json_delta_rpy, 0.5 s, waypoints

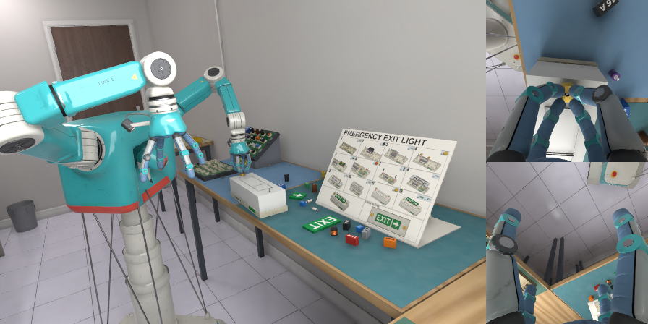R 383 -395 312, 0 1 -100, 64 77 1, 126, tips 0 -73 123, 72 0 123, 0 72 123, -72 0 123. L 382 263 111, 0 0 -100, 9 100 0, 11, tips 0 13 123, 13 0 123, 0 -12 123, -13 0 123. Base. Camera 690 -1047 486, -22 95 -25, 97 19 -11

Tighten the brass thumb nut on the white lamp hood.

{"right": {"position": {"x": -0.1, "y": -0.2, "z": -0.2}}, "left": {"position": {"x": -0.1, "y": -0.7, "z": -5.2}, "rotation": {"roll": 0.0, "pitch": 0.2, "yaw": -38.4}, "thumb": {"thumb_x": 0.0, "thumb_y": 0.4, "thumb_z": -0.1}, "index": {"index_x": -0.6, "index_y": 0.0, "index_z": -0.3}, "middle": {"middle_x": 0.0, "middle_y": 0.1, "middle_z": 0.1}, "ring": {"ring_x": -0.3, "ring_y": 0.0, "ring_z": -0.1}}, "base": {"forward": -0.2, "left": 0.0, "turn_left": 0.0}}
